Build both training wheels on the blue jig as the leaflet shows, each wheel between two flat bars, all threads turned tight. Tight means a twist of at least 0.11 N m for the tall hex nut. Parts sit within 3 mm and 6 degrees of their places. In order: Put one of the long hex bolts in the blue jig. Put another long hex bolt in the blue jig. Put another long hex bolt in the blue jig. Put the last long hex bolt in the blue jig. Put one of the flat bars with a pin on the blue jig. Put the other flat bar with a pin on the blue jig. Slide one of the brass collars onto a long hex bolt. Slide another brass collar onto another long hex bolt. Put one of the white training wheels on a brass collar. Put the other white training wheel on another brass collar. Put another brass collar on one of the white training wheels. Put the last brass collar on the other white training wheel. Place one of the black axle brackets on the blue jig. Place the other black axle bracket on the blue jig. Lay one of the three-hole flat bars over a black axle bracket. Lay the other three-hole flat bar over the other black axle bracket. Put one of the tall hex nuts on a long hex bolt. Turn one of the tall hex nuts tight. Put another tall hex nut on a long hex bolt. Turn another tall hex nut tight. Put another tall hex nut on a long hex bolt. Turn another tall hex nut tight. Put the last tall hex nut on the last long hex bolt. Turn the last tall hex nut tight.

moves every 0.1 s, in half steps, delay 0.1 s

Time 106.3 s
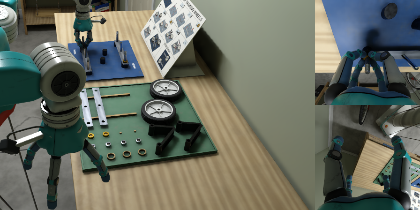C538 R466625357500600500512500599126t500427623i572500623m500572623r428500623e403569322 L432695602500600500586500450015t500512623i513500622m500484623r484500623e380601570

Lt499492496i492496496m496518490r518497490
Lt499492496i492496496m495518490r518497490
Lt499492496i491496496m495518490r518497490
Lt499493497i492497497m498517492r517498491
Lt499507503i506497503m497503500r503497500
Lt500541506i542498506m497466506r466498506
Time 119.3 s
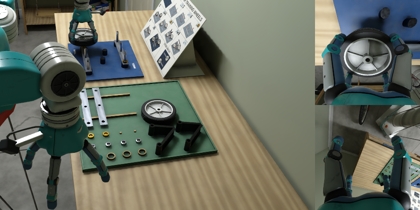C538 R466625357500600500512500599126t500427623i572500623m500572623r428500623e403569322 L431686602500600500587500450120t500567624i566500624m500434624r433500624e375601569

L497524500i469502502r529503503
L498514501i469503502r529503503
Li469503502r529503503
L500498500i469503502r529503503
Li469503502r529503503
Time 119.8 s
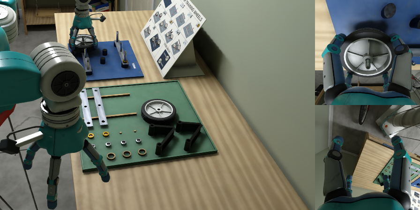C538 R466625357500600500512500599126t500427623i572500623m500572623r428500623e403569322 L431692602500600500587500450120t500567624i566500624m500434624r433500624e378601570

Li469503502r529503503
Li469503502r529503503
Lt500487503i477502503m500524503r522502504
Lt500496501i492501502m500508502r507501502
Lt500501500i501500500m500499500r499500500
Lt500502500i502500500m500498500r498500500
Lt500503500i503500500m500497500r497500500
Lt500504499i504500500m500497500r497500499
Lt500509496i510500497m500490497r490500496
Li509500496m500491496r492500496
Lr494500497
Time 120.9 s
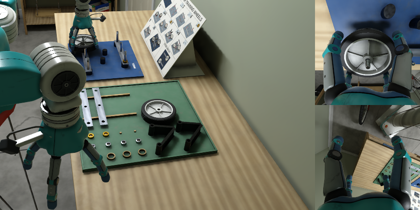C538 R466625357500600500512500599126t500427623i572500623m500572623r428500623e403569322 L431692602500600500586500450126t500576622i574500622m500426622r425500622e378601570

hold
hold
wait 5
L500478500e486502498
L499458498
L504444492
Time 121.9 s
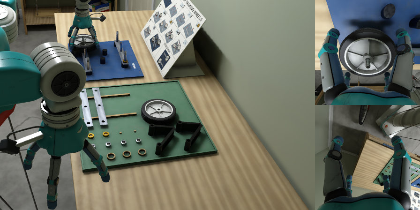C538 R466626357500600500512500599126t500427623i572500623m500572623r428500623e403569322 L431691602500600500586500450126t500580620i579500619m500421619r421500620e377602570

L514438482t500498501i499500501m500502501r502500501
L533446460
L551460437
L561474422
L566486418e533504508
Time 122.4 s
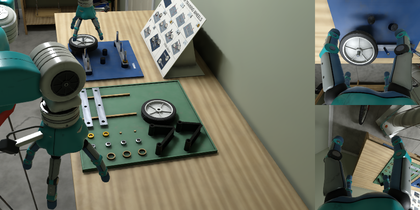C538 R466625357500600500512500599126t500427623i572500623m500572623r428500623e403569322 L438677594501600500586500450126t500578620i578500620m500422620r422500620e374599569

L568494417i499500500e543510510
L568498417
L567500415
L567498415
L568498417
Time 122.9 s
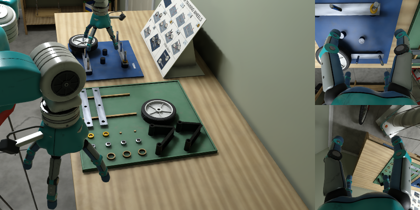C538 R466626357500600500512500599126t500427623i572500623m500572623r428500623e403568322 L456676572500600500586500450126t500577621i577500620m500422620r423500620e387600571

L566498418
L566498418
L566498418
L566498418
L565498417
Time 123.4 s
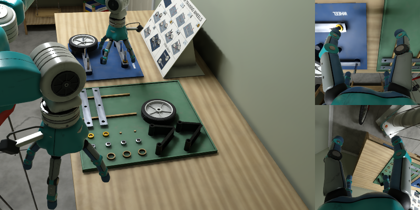C538 R466626357500600500512500599126t500427623i572500623m500572623r428500623e403568322 L474676549500600500586500450126t500577621i577500620m500422620r423500620e407603569

L565498417
L568498417
L566498418e584508455
L567498415
L565500417
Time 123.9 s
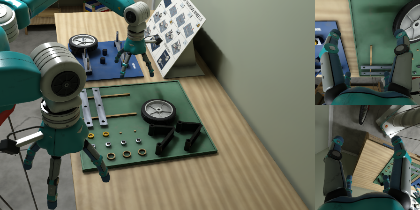C538 R466626357500600500512500599126t500427623i572500623m500572623r428500623e403568322 L492676527500600500586500450126t500577621i577500620m500422620r423500620e430607560

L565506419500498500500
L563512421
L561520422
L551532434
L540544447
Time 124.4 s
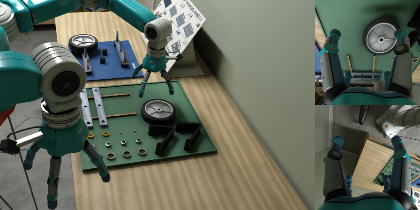C538 R466626357500600500512500599126t500427623i572500623m500572623r428500623e403568322 L510679505499600500587501450126t500577621i577500620m500422620r423500620e450612543

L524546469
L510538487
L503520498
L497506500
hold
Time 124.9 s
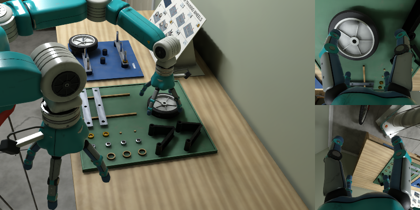C538 R466626357500600500512500599126t500427623i572500623m500572623r428500623e403568322 L516689497500600500587500451126t500577621i577500620m500422620r423500620e456619534

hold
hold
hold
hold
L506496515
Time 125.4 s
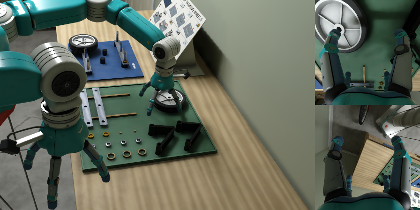C538 R466626357500600500512500599126t500427623i572500623m500572623r428500623e403568322 L516689497500600500587500450126t500577621i577500620m500422620r423500620e456619535

L515498534
L520498547
L523498550500502500500
L522498546
L516498535
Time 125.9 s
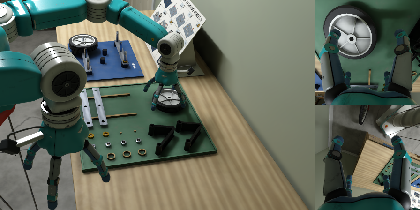C538 R466626357500600500512500599126t500427623i572500623m500572623r428500623e403568322 L520689506500600500587500450126t500577621i577500620m500422620r423500620e456620535

L507496520
hold
hold
hold
hold
hold
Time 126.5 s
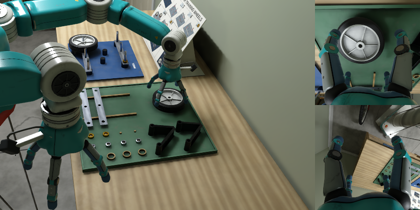C538 R466626357500600500512500599126t500427623i572500623m500572623r428500623e403568322 L523689511500600500586500450126t500577621i577500620m500422620r423500620e456621535

hold
L505498514
L512498526
L513498528
L511498524
L506498515
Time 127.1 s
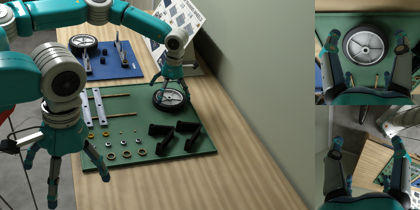C538 R466626357500600500512500599126t500427623i572500623m500572623r428500623e403568322 L525689515500600500587500450126t500577621i577500620m500422620r423500620e457622534

hold
hold
hold
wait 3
L498510501
L497524500
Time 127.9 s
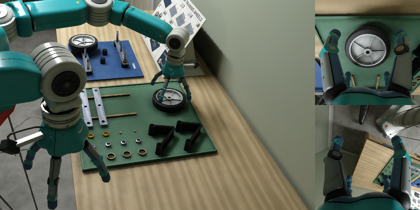C538 R466626357500600500512500599126t500427623i572500623m500572623r428500623e403568322 L526690517500600500586500450126t500577621i577500620m500422620r423500620e457622534

L496530501500498500500
L498528501
L498524501
L497516500
L497506500
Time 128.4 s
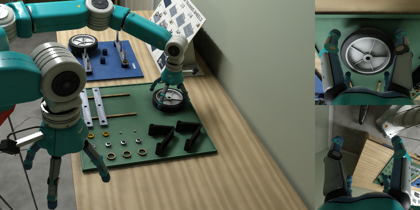C538 R466626357500600500512500599126t500427623i572500623m500572623r428500623e403568322 L526697517500600500587500451126t500577621i577500620m500422620r423500620e457626533

hold
hold
hold
Lt500495503i497500502m500504503r504500503
hold
Lt500495502m500505502r505500502
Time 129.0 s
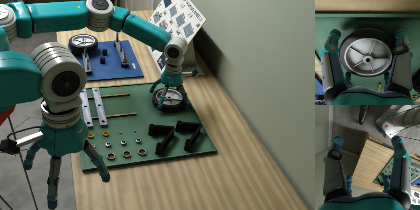C538 R466626357500600500512500599126t500427623i572500623m500572623r428500623e403568322 L526698517500600500587500451126t500575622i576500621m500423621r424500621e457627533

Lt500496500i496500502m500507501r508500501
Li496500501m500507500
Lt500499500i496500501m500505500r499500500
Lt500498500i494500500m500505500r497500500
Lt500497502i495500502m500505502r505500502
Lt500489503i485500504m500516503r519500503
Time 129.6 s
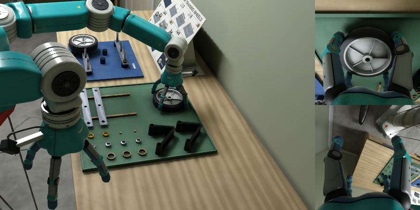C538 R466626357500600500512500599126t500427623i572500623m500572623r428500623e403568322 L526698517500600500587500451125t500571623i570500623m500432623r428500623e457627533

Lt500481504i475500505m500528503r530500503
Lt500478504i470500505m500532503r530500503
hold
hold
L500484500t500480503i471500504
L500470500m500532503
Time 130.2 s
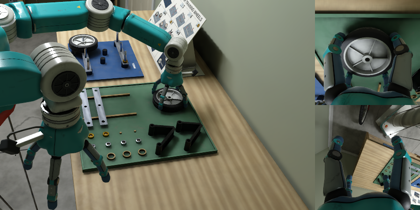C538 R466626357500600500512500599126t500427623i572500623m500572623r428500623e403568322 L526698517500600500587500451121t500568624i568500624m500434623r433500624e457627533

L500452500
L497438500
L495426504
L488422511e486452515
L472430533e474452535
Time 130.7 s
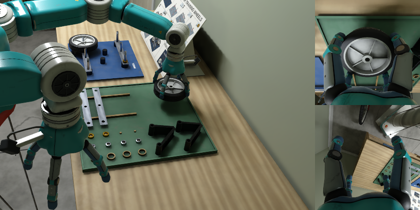C538 R466626357500600500512500599126t500427623i572500623m500572623r428500623e403568322 L525684517500600500587500450121t500568623i568500624m500434623r433500624e456621535

L456442555e457466557
L442458573e444474569
L437474582e434476569
L435482583m501532503r529500503
L435486583m501532503
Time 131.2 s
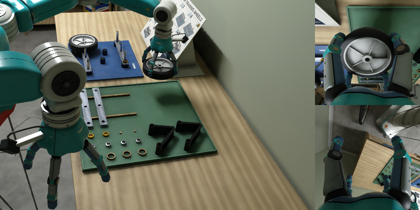C538 R466626357500600500512500599126t500427623i572500623m500572623r428500623e403568322 L512673534500600500587500451121t500568623i568500624m500434623r433500624e444611549

L433492585m501532503
L432494586m502532502
L432496586m502532502
L433496585m502532502
L433496585m502531503
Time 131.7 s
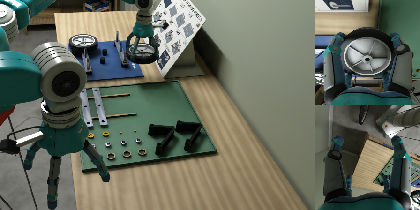C538 R466626357500600500512500599126t500427623i572500623m500572623r428500623e403568322 L495672557500600500587500451121t500568623i568500624m500434623r433500624e425608563

L434496582m502531503
L442502573m502531502
L453510560m502532502
L470520537m502532502
L488524517t501481504m502532502
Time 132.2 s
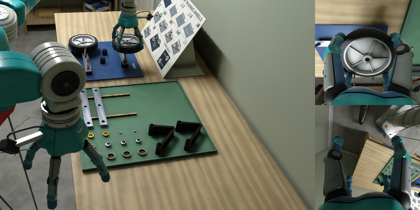C538 R466625357500600500512500599126t500427623i572500623m500572623r428500623e403568322 L480674576500600500587500451121t500568623i568500624m500434623r433500624e411605569

L495516504t501481504m503531503
Lt501481504i472500504m503531503
L497496500t501480504m503532502
Lt501480504m503532502
Lt501480503m503532502
Lt501480503m503532502
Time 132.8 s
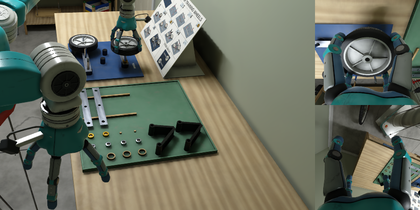C538 R466626357500600500512500599126t500427623i572500623m500572623r428500623e403568322 L480677577500600500587500451121t500568624i568500624m500434623r433500624e410605569

Lt501480503m503532502
Lt501481504m503531502r530500503
Lt501481504m503531502
Lt501481504m503531502
Lt501480504m504532502
L499504498t501480504i472501504m504532502
L498510497t501480503i472501504m504531502
L496510498t501480503i472501504m504531502
L496508498t501480503i472501504m504531502
L497506500t501481504i472501504m504531502
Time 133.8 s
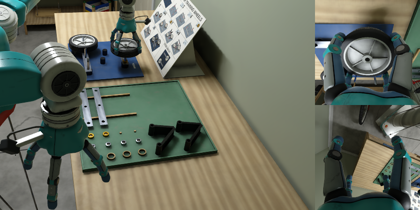C538 R466626357500600500512500599126t500427623i572500623m500572623r428500623e403568322 L479679577500600500587500451121t500568623i568500624m500434623r433500624e410606569

L500506500t501481504i472501504m504531502
Lt501481504i472501504m504531502
Lt501480504i472501504m504532502r530501503
Lt501480504i472501504m505531502r530501503
L497498500t501480504i472501504m505531502r530501503
Lt501480503i472501504m505531502r530501503
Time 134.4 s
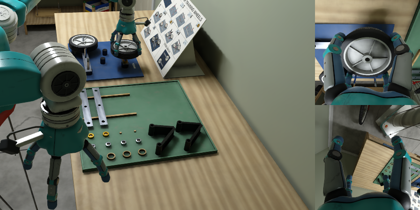C538 R466625357500600500512500599126t500427623i572500623m500572623r428500623e403568322 L479681577500600500587500451122t500569624i568500624m500434623r433500624e411606569

L498500501t501481503i472501504m505531502r530501503
L498512501t501481503i472501504m505531502r530501503
L498526501t501481504i472501504m505531502r530501503
L497536500t501481504i472501504m505531502r530501503
L500536500t501481504i472501504m505531502r530501503
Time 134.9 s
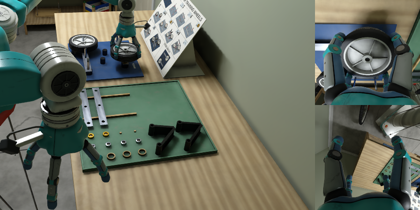C538 R466626357500600500512500599126t500427623i572500623m500572623r428500623e403568322 L479686577500600500587500451122t500569623i568500624m500434623r433500624e411607569

L498530501t501480504i472501504m505531502r530501503
L498518501t501480504i472501504m505532502r530501503
L497508500502500499500t501480503i472501504m505531502r530501503
Lt501481503i472501504m505531502r530501503
Lt501481503i472501504m505531502r530501503
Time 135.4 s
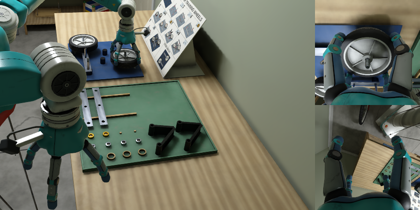C538 R466626357500600500512500599126t500427623i572500623m500572623r428500623e403568322 L479692577500600500587500451121t500569623i568500624m500434623r433500624e413609569

Lt501481504i472501504m505531502r530501503
Lt501485503i479501504m503524503r522501503
Lt500495501i493500502m501508502r507500502
Lt500501500i501500500m500499500r499500500
Lt500502500i502500500m500498500r498500500
Lt500503501i503500500m500497501r497500501
Lt500503500i503500499m500496500r497500500
Lt500509496i509500495m500491496r492500496
Li508500496m500492496r493500496
Lt500505496i505500497
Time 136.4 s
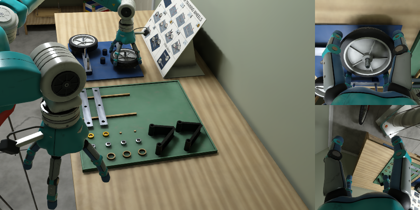C538 R466626357500600500512500599126t500427623i572500623m500572623r428500623e403568322 L479692577500600501587500451126t500577621i576500621m500426622r426500622e413609569

Lt500501499r496500498
hold
hold
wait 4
L500478500
L499458498
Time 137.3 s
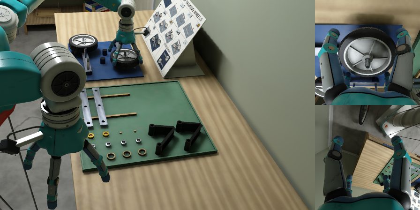C538 R466626357500600500512500599126t500427623i572500623m500572623r428500623e403568322 L479691577500600501587500451126t500580619i579500619m500421620r421500620e413609569

L498442491
L498436477t500493504i497500502m500504502r504500502
L496446448t500485504i489500504m500512504r512500504
L493460418
L493476400i490500502m500509502r509500502
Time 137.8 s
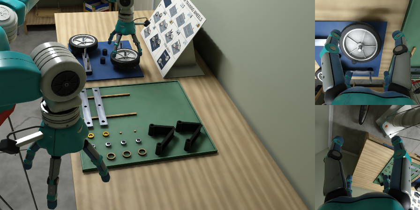C538 R466625357500600500512500599126t500427623i572500623m500572623r428500623e403568322 L479678569500600501587500451126t500570623i574500622m500427622r427500622e409605569

L493486393t500499500i488500501m500513501r512500501
L491494392i488500500m500512500r512500500
L491498392t500499500i488500500m500511500r511500500
L491498392t500492500i489500500m500511500r511500500e532500489
L493498393t500490500i488500500m500511500r512500500
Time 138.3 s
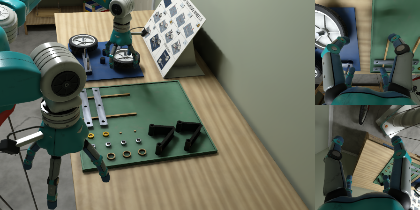C538 R466626357500600500512500599126t500427623i572500623m500572623r428500623e403568322 L477676540500600501587500451108t500565624i556500623m500444623r444500623e411605568

L493496393t500490500i488500500m500511500r512500500
L491498392498500501500t500491500i488500500m500511500r511500500
L491498392t500491500i488500500m500512500r512500500
L493500393t500491500i488500500m500512500r512500500
L491502392t500491500i488500500m500512500r512500500
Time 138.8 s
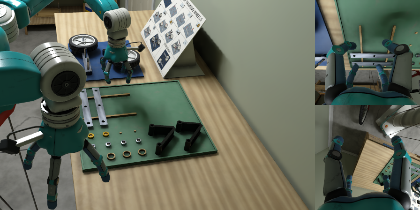C538 R466625357500600500512500599126t500427623i572500623m500572623r428500623e403569322 L475676511500600501587500450076t500550624i540500623m500460624r460500623e424606563

L491504392t500491500i488500500m500513500r512500500e571506452
L491508392t500489500i493500500m500508500r508500500e574508442
L492514396t500488500i495500500m500506500r506500500e572512436
L491524402t500487500i496500500m500504500r504500500e567518435
L493532410t500497499i496500499m500504499r504500499e559520436
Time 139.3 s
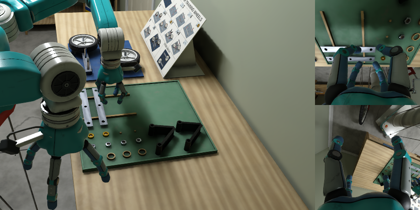C538 R466626357500600500512500599126t500427623i572500623m500572623r428500623e403568322 L473679482500600501587501450048t500534624i528500623m500473624r473500623e444608549

L494544425t500493497i487500496m500512496r512500496
L494552442t500497499i498500499m500503499r502500499
L495552466t500490498i491500497m500510497r509500497
L496544485t500487496i486500494m500515493r514500493
L498524497t500500501i503500501m500496501r496500501
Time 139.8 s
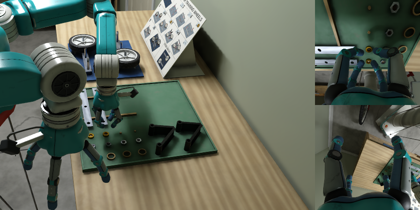C538 R466626357500600500512500599126t500427623i572500623m500572623r428500623e403569322 L472692467500600501587501450028t500524622i519500621m500482621r481500621e456616534

L499506498t500503502i508500503m500490503r491500503
Lm500487505r488500505
hold
Li503500501
hold
hold
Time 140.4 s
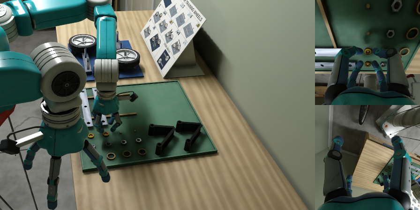C538 R466626357500600500512500599126t500427623i572500623m500572623r428500623e403569322 L472694466500600500587500451035t500524623i524500623m500476623r476500623e457618533

L498510501500502500500
L498522501
L498528501
L497526500
L497522500
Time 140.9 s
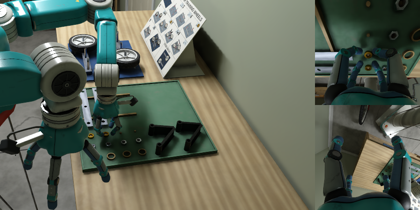C538 R466626357500600500512500599126t500427623i572500623m500572623r428500623e403569322 L472699467500600500586501450035t500524623i524500623m500476623r476500623e457620533

L498516501
hold
L498502501
Lt500496500i496500500m500504500r504500500
Lm500505500
Lt500495500i495500500
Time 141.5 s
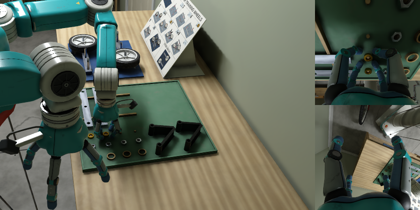C538 R466625357500600500512500599126t500427623i572500623m500572623r428500623e403569322 L472701467500600500586500450033t500523623i523500623m500477623r477500623e457622533

Lt500496500i495500500m500505500r505500500
Lt500496500i495500500m500505500
Lt500496500i495500500m500505500r504500500
Lt500496500i495500500m500505500r505500500
Lt500496500i495500500m500505500
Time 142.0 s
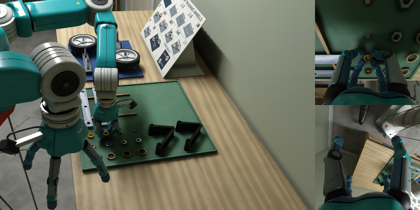C538 R466626357500600500512500599126t500427623i572500623m500572623r428500623e403569322 L472701466500600500586500450020t500517623i517500623m500483623r482500623e457622533

Lt500501500i495500500m500501500r505500500
Lt500498499i497500498m500504498r503500498
Lt500494497i491500495m500509495r509500495
Lt500489495i486500492m500514492r514500492
L498502501500500500500m500514493r515500493
hold
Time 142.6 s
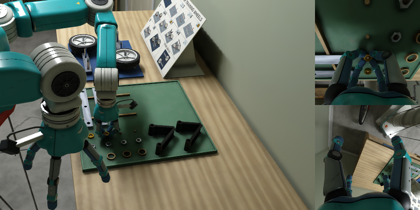C538 R466626357500600500512500599126t500427623i572500623m500572623r428500623e403569322 L472702466500600500586500450016t500515623i514500622m500486622r484500623e457623533

hold
L497488502
L497474502
L500452500
L498438501
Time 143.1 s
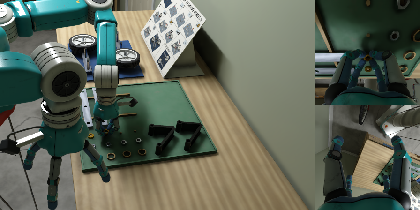C538 R466626357500600500512500599126t500427623i572500623m500572623r428500623e403569322 L472698467500600500586500450015t500515623i514500622m500486622r485500623e457621533

L498430504
L500430513
L502438539e472460533
L503450568
L503464590
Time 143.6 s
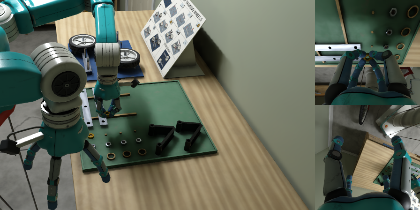C538 R466626356500600500512500599126t500427623i572500623m500572623r428500623e403568322 L472682472500600500586500450015t500515623i514500622m500486622r485500623e453612538

L504474602
L506480605
L507484607
L506490608
L506494608
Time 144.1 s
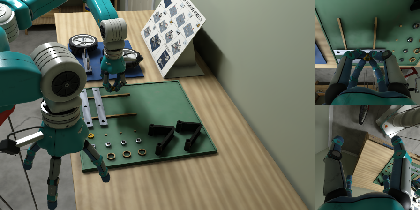C538 R466626357500600500512500599126t500427623i572500623m500572623r428500623e403568322 L474676500500600500586500450015t500515623i514500622m500486622r485500623e435607556

L506494608
L505494606
L506496608
L506498608
L506498608
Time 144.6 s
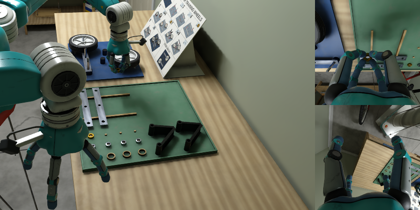C538 R466625357500600500512500599126t500427623i572500623m500572623r428500623e403568322 L476676529500600500586500450015t500515623i514500622m500486622r485500623e418605566

L506498608
L506496608
L505496606
L505498606
L505498604t500490495i488501494m499513494r514501493
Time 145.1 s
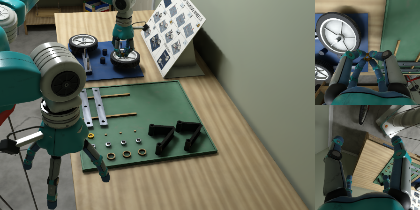C538 R466625357500600500512500599126t500427623i572500623m500572623r428500623e403568322 L478676557500600500586500450015t500515623i514500622m500486622r485500623e409604569

L505502591
L503508575
L502518546
L500522520i488501494m499513493r514501492
L499514506
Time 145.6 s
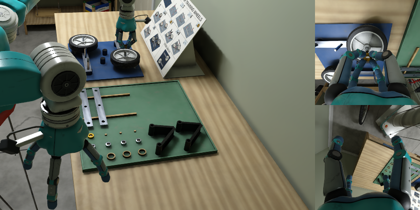C538 R466625357500600500512500599126t500427623i572500623m500572623r428500623e403568322 L479679577500600500586500450015t500514623i514500622m500486623r485500623e410606569

hold
Li488501494m499513494r514501493
L499498498i487501494m499513494r513501493
Li487501493m499513493r513501493
Li487501493m499513493r513501493
